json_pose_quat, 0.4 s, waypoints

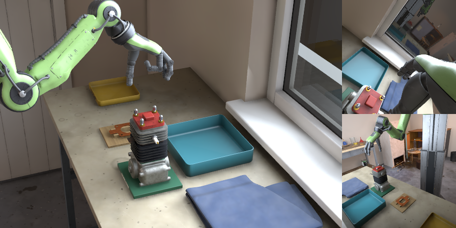R 523 -277 342, -1 -12 -99, 97 -26 2, 88, tips 15 -4 125, 24 98 126, 6 98 125, -10 40 67. Base. Camera -192 -1418 1039, 49 70 -52, 82 -57 1
{"arm": {"position": [0.523, -0.277, 0.342], "rotation": [0.045, 0.791, 0.608, -0.043], "gripper": 0.088, "thumb": [0.015, -0.004, 0.125], "index": [0.024, 0.098, 0.126], "middle": [0.006, 0.098, 0.125], "ring": [-0.010, 0.040, 0.067]}, "base": [0.000, 0.000, 0.000]}

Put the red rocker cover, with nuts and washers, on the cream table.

{"arm": {"position": [0.522, -0.279, 0.342], "thumb": [0.015, -0.005, 0.125], "ring": [-0.010, 0.040, 0.066]}, "base": [0.000, 0.000, 0.020]}
